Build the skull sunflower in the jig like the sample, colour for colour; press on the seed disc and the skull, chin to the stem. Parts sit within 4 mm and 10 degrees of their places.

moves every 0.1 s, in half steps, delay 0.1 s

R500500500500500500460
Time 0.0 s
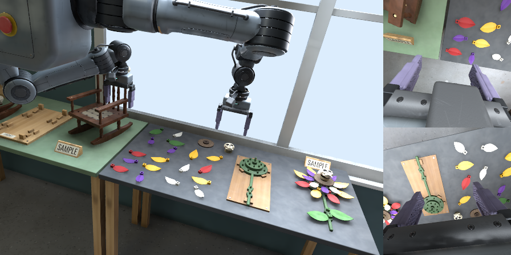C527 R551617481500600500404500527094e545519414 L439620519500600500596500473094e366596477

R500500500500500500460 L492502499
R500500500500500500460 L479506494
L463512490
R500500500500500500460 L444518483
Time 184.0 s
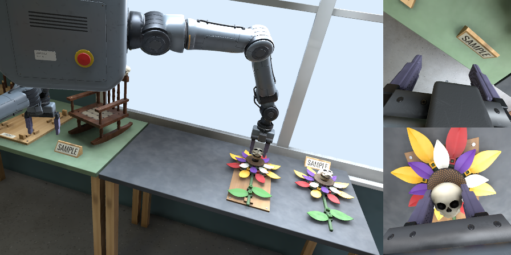C527 R597665525500600500596500473052e560538491 L364658510500600500599500517094e339616425

R500510500
R500510500
R500512500
R500516500
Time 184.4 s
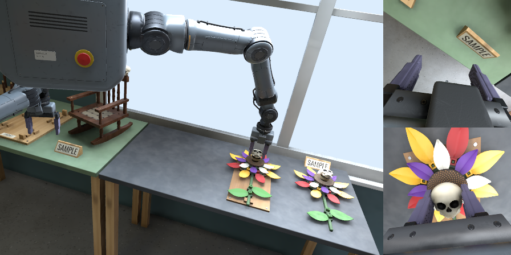C527 R597668525500600500596500473052e559539491 L364658510500600500599500517094e339616425

R500520500
R500526500
R498528500
R498530498
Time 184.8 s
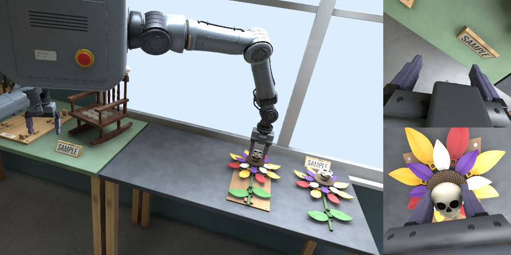C527 R597668525499600500596501472052e559540492 L364658511500600500599500517094e339616425

hold
hold
R498520500
R498512500
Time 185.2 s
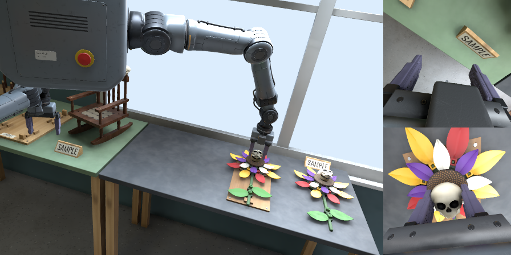C527 R597668525500600501596501472052e559540492 L365658511500600500599500517094e339616425

R498502500
R500494500
R500492500
hold
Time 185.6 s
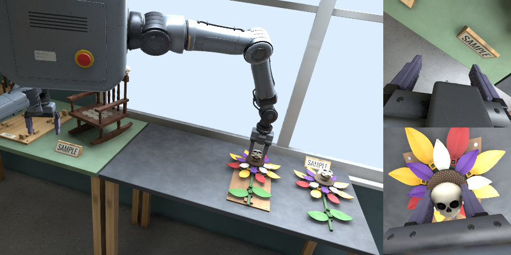C527 R597668525500600500596500473052e559540491 L364658510500600500599500517094e339616425

hold
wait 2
R500500500
R500502500500500500514
R502502500
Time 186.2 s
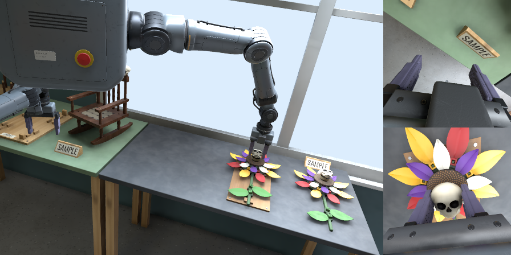C527 R597667525500600500596500473052e559539491 L364658510500600500599500517094e339616425

R502500500
hold
R498498500
R498488500
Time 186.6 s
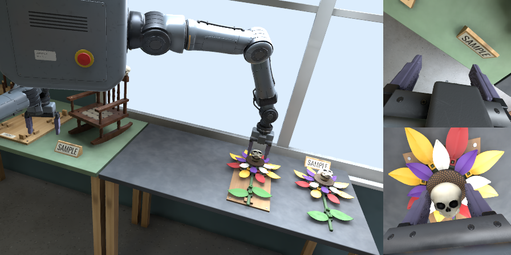C527 R597668525500600500596500473066e559539491 L364658510500600500599500517094e339616425

R500474500
R498454498
R489440495e503456468
R464440485e500442460
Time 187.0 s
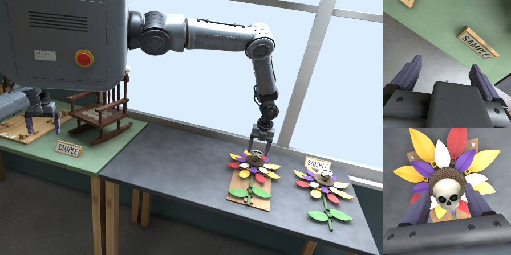C527 R597662525500600500596500473066e560534489 L364658510500600500599500517094e339616425

R437448472e496434458
R420462464e493442454
R414472464e492452457
R412480462e490458465
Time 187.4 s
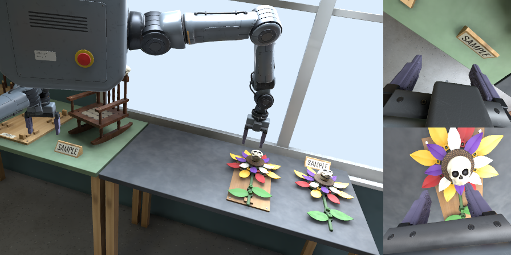C527 R584650520501600500596500473066e559521479 L364658510500600500599500517094e339616425

R414482462e489462473
R424484467
R439486474
R458488484
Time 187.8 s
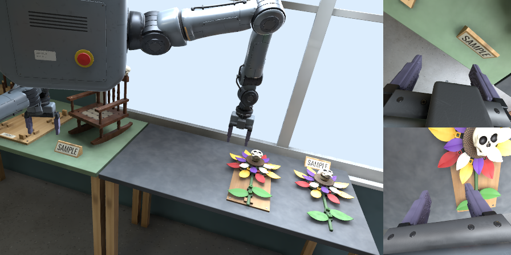C527 R566646512500600500596500473066e557512472 L364658510500600500599500517094e339616425

R475490490
R489494495
hold
hold
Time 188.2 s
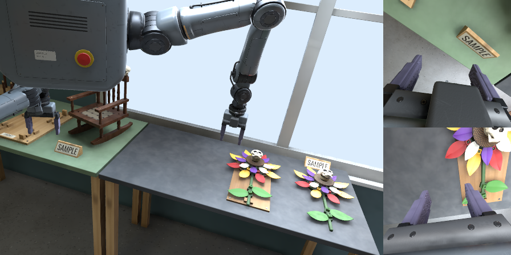C527 R559643509500600500596500473066e555509470 L364658510500600500599500517094e339616425

hold
hold
hold
hold
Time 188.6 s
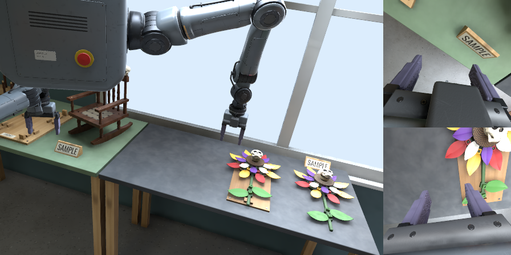C527 R560643509500600500596500473066e555509470 L364658510500600500599500517094e339616425

hold
hold
hold
hold
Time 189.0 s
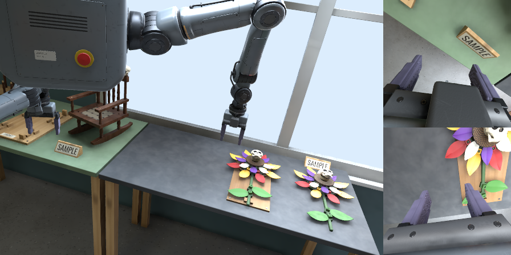C527 R560643509500600500596500473066e555509470 L364658510500600500599500517094e339616425

done
